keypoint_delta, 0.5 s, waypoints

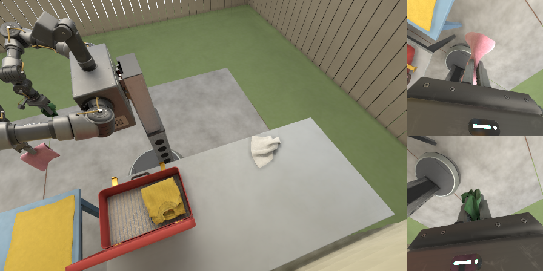R -991 914 833, 0 100 0, -99 0 11, 17. L -912 875 529, 0 100 0, -69 0 73, 8. Base. Camera 1146, -2 82 57, 100 3 0

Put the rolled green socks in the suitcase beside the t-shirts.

R501499501496501499505500498 L502499501502500496496500503 B501500529
